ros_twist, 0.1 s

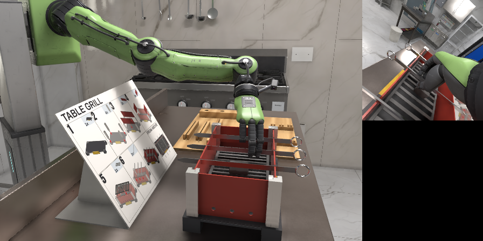R 285 -801 1003, -8 -10 -99, -66 -74 13, 20, tips 15 29 125, 24 65 126, 6 64 126, -10 40 66. Base. Camera -299 -1295 1318, 56 77 -30, 81 -59 -2

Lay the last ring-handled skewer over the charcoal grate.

twist: {linear: {x: -0.001, y: -0.001, z: 0.084}, angular: {x: 0.06, y: -0.03, z: -0.13}}
gripper: {position: 0.023}
thumb: {thumb_x: -0.001, thumb_y: -0.021, thumb_z: 0.000}
index: {index_x: 0.000, index_y: 0.030, index_z: 0.000}
middle: {middle_x: 0.000, middle_y: 0.035, middle_z: 0.000}
ring: {ring_x: 0.000, ring_y: 0.000, ring_z: 0.000}
cmd_vel: {linear: {x: 0.000, y: 0.000}, angular: {z: 0.00}}
